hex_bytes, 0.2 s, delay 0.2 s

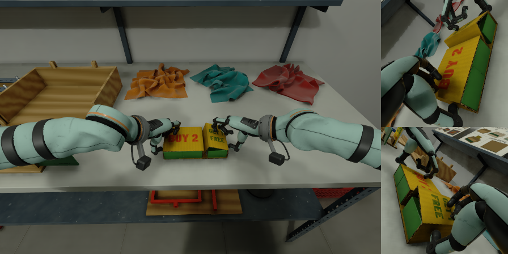R 87 371 327, -46 88 12, -68 -44 58, 31, tips 13 9 91, 13 69 91, 5 36 63. L -61 375 319, 13 98 18, -62 22 -76, 31, tips 13 -9 91, 13 -69 91, 5 -37 63. Base. Head 0 26. Camera 405, 0 70 71, 100 0 0

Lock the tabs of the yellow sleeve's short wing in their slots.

8017F480086477B84C9E980080080080080E7FF8008008008008008008008008009F5800800800800800800800800800800800800800800
